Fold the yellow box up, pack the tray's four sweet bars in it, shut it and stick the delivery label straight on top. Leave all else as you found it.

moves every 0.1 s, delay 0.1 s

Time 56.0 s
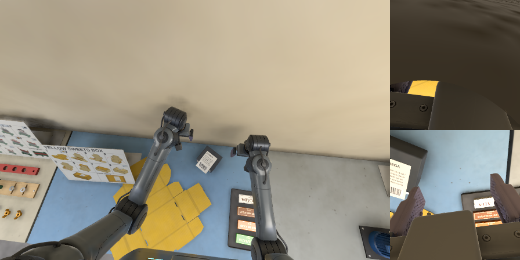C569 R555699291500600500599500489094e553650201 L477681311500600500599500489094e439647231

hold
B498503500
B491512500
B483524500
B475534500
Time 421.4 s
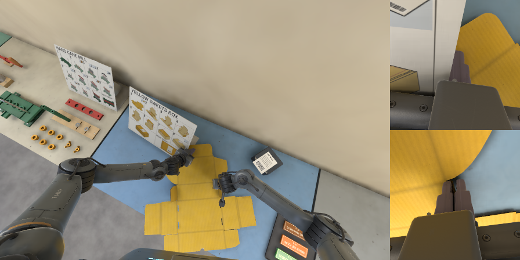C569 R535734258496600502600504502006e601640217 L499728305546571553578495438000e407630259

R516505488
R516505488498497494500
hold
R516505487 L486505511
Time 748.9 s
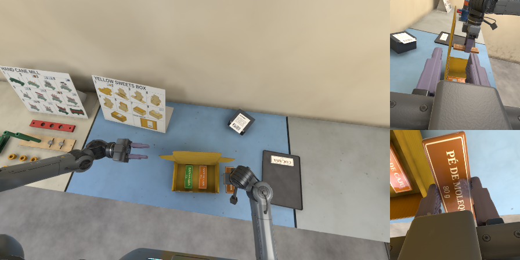C569 R542705261501600500600499497044e556645177 L450660287600500496496500400035e364589246

R432501504500500501500
R432501505
R432501506
R433503511
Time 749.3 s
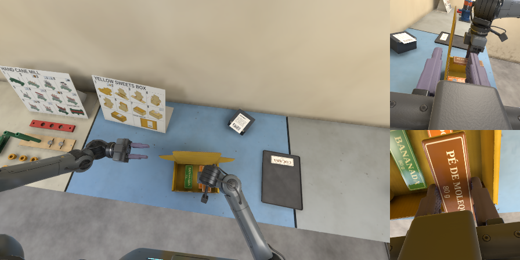C569 R512705262501600500600499497044e560647188 L450660287600500496496500400035e364589246

R439505515
R463503511
R488501504
hold
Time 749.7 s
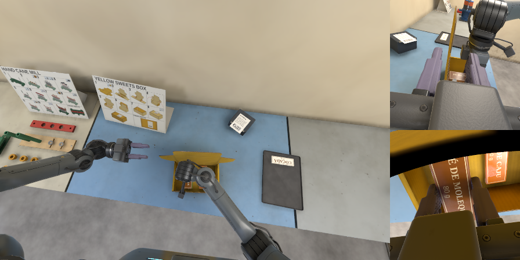C569 R491707266500600500600500497044e553647204 L450660287600500496496500400035e364589246

hold
hold
hold
R500515503
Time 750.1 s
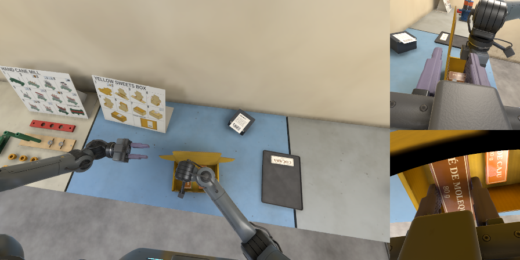C569 R491707266500600500600500497044e553647204 L450660287600500496496500400035e364589246

R500531505
R501537504
R500535501500500500500e508497520
R500530500e505497518
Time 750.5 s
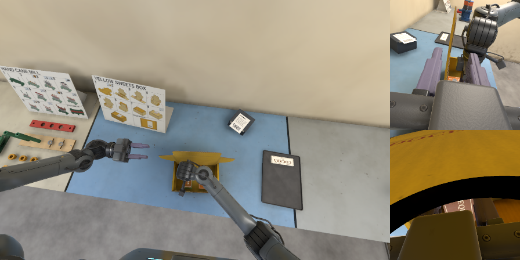C569 R491718267500600500600500497044e556647210 L450660287600500496496500400035e364589246

R500523500500500500514
R500513500
hold
hold
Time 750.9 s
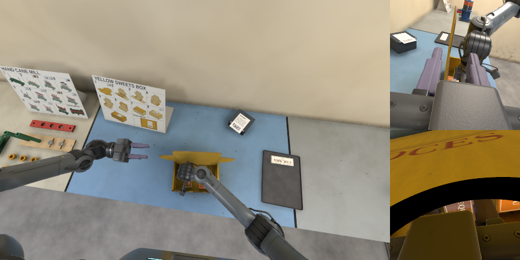C569 R491728267501600500600499497044e557646216 L450660287600500496496500400035e364589246

hold
hold
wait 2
R499477497
R501454494
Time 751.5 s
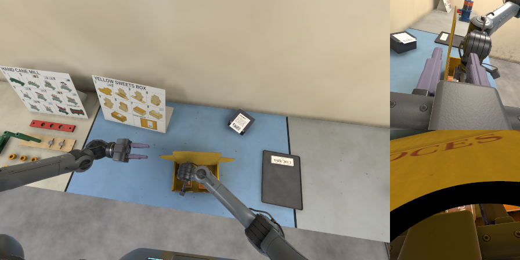C569 R491727267501600500600499497058e557646216 L450660287600500496496500400035e364589246

R512449492
R526457493
R545474495
R560490495
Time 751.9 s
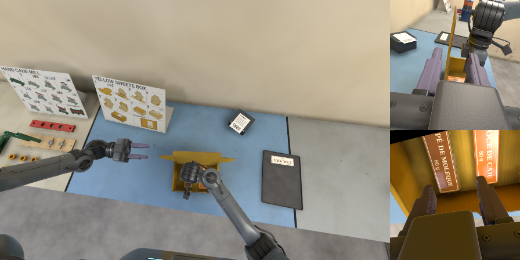C569 R496708265500600501600500497058e556648201 L450660287600500496496500400035e364589246

R566498495
R566499495
R565499496500500500500e493495472
R565499496e485495478
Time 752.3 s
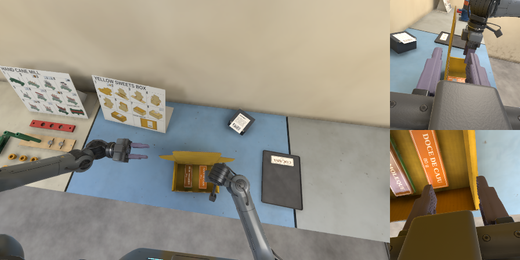C569 R524705263500600500600500497058e560646185 L450660287600500496496500400035e364589246

R565500498e483497486
R564501501500501499500e483498497 Le502499504
R560502505500508499500e487500507
R554504509499517499500e494502513
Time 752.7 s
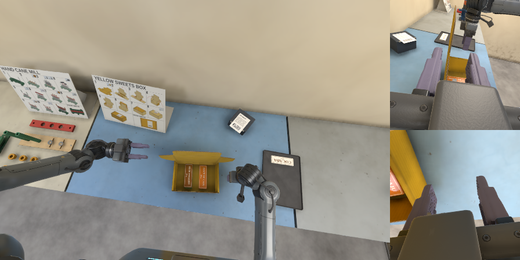C569 R555705263499600501600501495058e552645179 L450660287600500496496500400035e364588247

R547505511499523499500e501503516
R543506513500527499500
R541507516501529500500
R541507517500529500500
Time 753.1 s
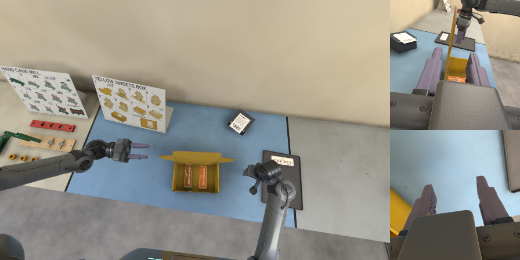C569 R576708268500600500591500460058e551646186 L450660287600500497497500400035e364588247

R541507517500528499500
R542508517500528499500
R542508517500529500500
R542508518500529500500
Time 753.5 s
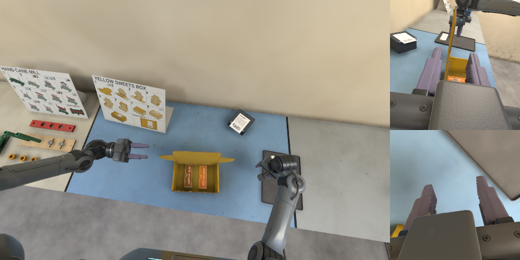C569 R594711276499600500566500425058e557647195 L450660287600500497497500400035e364588247

R542508518500528499500
R541508517500528499500
R541508517500528499500
R541508517501528499500
